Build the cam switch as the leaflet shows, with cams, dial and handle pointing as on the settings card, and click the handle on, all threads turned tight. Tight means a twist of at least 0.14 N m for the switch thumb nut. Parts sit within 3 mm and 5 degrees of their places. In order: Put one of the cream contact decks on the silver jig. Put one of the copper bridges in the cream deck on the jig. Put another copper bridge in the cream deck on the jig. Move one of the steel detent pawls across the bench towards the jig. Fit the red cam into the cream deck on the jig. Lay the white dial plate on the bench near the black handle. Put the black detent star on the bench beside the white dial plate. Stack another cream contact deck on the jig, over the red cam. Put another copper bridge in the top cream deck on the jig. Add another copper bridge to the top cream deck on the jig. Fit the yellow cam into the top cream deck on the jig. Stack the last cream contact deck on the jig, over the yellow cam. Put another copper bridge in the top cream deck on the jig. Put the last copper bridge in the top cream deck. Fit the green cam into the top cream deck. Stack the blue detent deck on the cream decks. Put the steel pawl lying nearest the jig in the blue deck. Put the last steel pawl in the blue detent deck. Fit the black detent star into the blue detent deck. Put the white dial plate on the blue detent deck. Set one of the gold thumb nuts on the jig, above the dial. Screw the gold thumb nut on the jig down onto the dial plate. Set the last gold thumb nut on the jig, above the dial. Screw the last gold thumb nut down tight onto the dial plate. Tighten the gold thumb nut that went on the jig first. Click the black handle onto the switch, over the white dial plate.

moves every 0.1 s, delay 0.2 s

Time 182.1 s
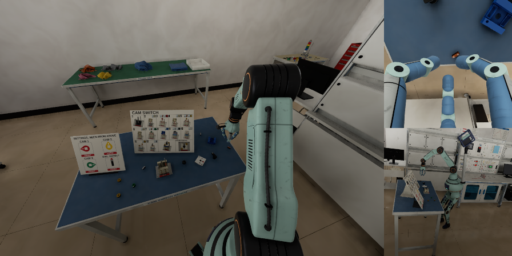C543 R567658392500600499539501592026t500479647i518510647m482511647e552541326

R510546512501517500500
R503535505502510500500
R499519501
R499506500
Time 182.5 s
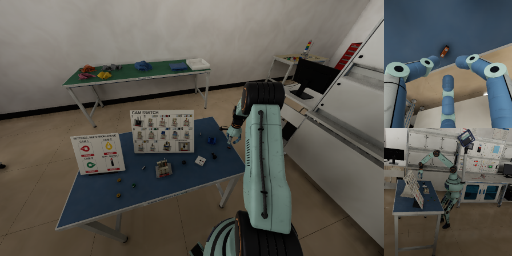C543 R573677398499600500562501578026t500479647i518510647m482511647e556555336

hold
R500500500500500500500
hold
R499502499
R499507497500502500500
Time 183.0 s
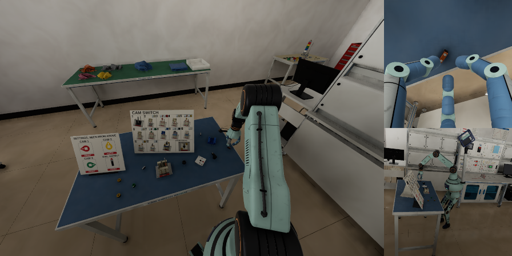C543 R573679398500600500563500578026t500479647i518510647m482511647e556555337

R499512495500503500500
R500515496
R500515499
R500511500
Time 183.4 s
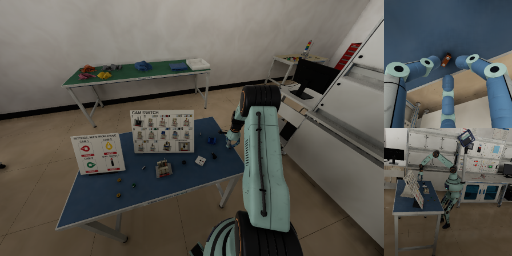C543 R573684396500600500565500576026t500479647i518510647m482511647e557557338

R500506500
R500503500
hold
Rt500505500i495497500m504497500
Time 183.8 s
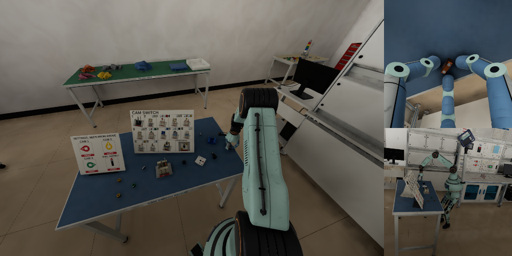C543 R573686396500600500565500576026t500479647i518510647m482510647e557559339

hold
Rt500505500m504497500
Rt500505500i495497500m505497500
Rt500505500i495497500m505498500
Rt500505500i495497500m505498500
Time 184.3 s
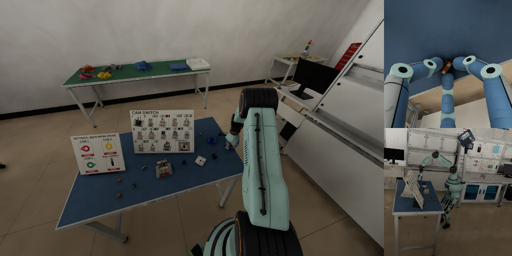C543 R573686396500600500565500576016t500484647i514508647m486508647e557559339

Rt500500499i497498500m501500500
R500501500t500504498i496497497m504497497
hold
Rt500506498i497498498m505496497
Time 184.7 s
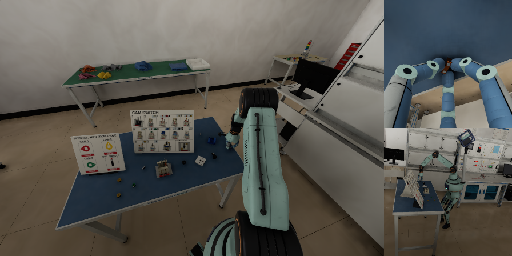C543 R573686396500600500565500576010t500486647i510506647m489507647e557559339

Rt500505498m503496498
Ri499498499
hold
Rt500503499i499498499m502497499
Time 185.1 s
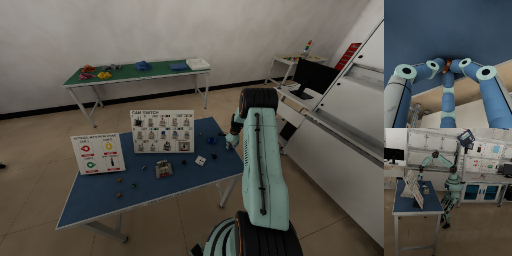C543 R573686396500600500565500576008t500487647i509506646m490507646e557559339

Rt500501500i500499500m501499500
R500500500t500499500i501501500m499501500
Rt500497500i503502500m497502500
Rt500495500i505503500m495502500
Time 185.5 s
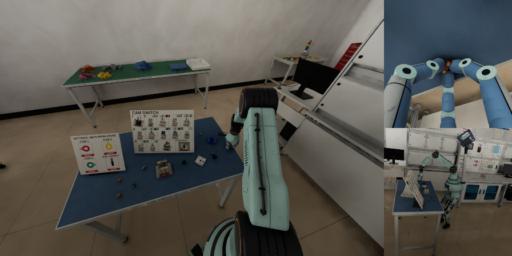C543 R573686396500600500565500576009t500486647i509506646m489507647e557559339

Rt500492500i509504501m493503500
Rt500492500
Rt500493499
hold
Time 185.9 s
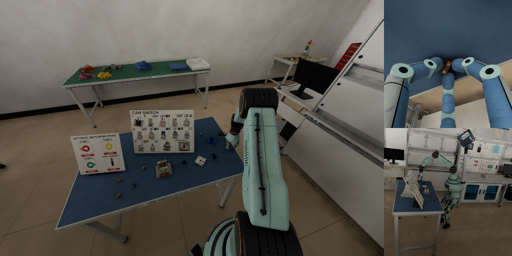C543 R573686396500600500565500576021t500481647i515509646m484509646e557559339

Rt500501500
hold
Rt500503501
Rt500502500
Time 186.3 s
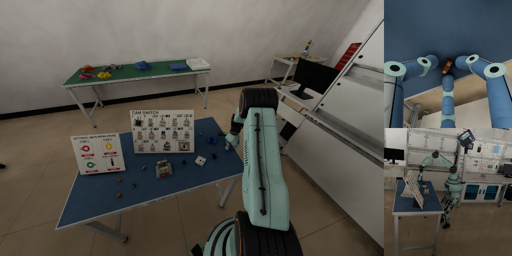C543 R573686396500600500565500576027t500477646i518511647m482511647e557559339

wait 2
R499499501500496499500
R499499501500493499500
R499500501500495500500
R499501500
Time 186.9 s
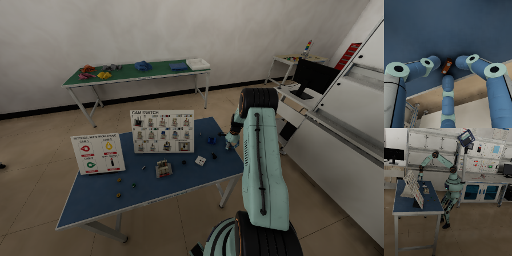C543 R572686397501600500561499579026t500479646i518511647m482511647e556559339

R500501500
R500501500t500505500i495497500m504497500
hold
Rt500505500
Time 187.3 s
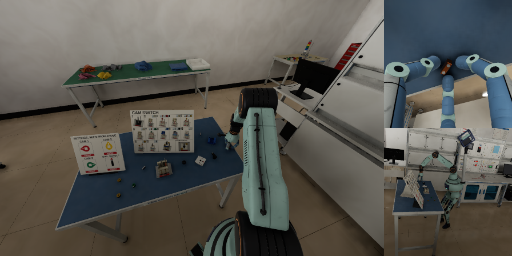C543 R572686397500600500560500580026t500479646i518511647m482511647e556559339

Rt500505500i495497500m505498500
Rt500505500i495497500m504498500
Rt500505500i495497500m504498500
Rt500499500i499499500m505497500
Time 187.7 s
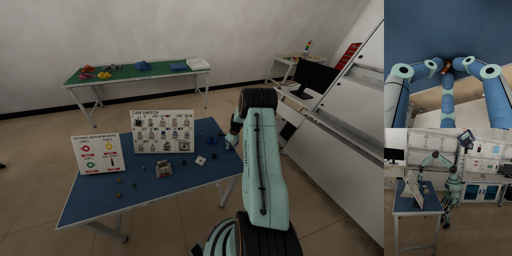C543 R572686397500600500560500580014t500486647i513507647m487508647e556559339

Rt500503498i496497497m504497497
Rt500504498i496497497m504497497
Rt500506498i496497498
Rm501498499
